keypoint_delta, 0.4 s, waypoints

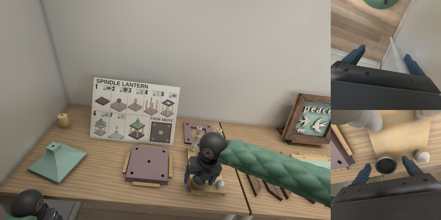R 204 611 377, 0 100 0, 100 0 -3, 88. L -388 850 272, 0 100 0, -99 0 -13, 110. Camera 1528, 7 59 80, 99 -12 0

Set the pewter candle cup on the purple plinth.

R500498499 L500500500500500500500500500
